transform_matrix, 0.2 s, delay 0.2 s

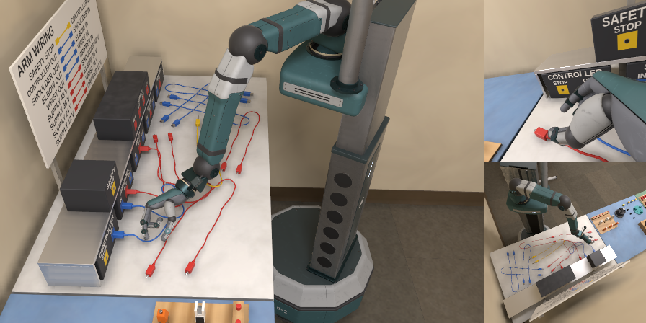R 250 675 872, -33 76 -55, 92 40 0, 18, tips 15 24 124, 15 70 126, 6 44 74. Base. Camera -319 1226 1814, 36 -66 -66, -87 -49 1
matrix: -0.223 0.917 -0.330 0.250 0.507 0.398 0.764 0.675 0.833 0.003 -0.554 0.872; gripper: 0.018; thumb: 0.015 0.024 0.124; index: 0.015 0.070 0.126; middle: 0.006 0.044 0.074
base: 0.000 0.000 0.000

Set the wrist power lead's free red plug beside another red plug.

matrix: -0.314 0.880 -0.357 0.237 0.577 0.476 0.663 0.709 0.754 0.002 -0.657 0.849; index: 0.015 0.069 0.125; middle: 0.006 0.044 0.075
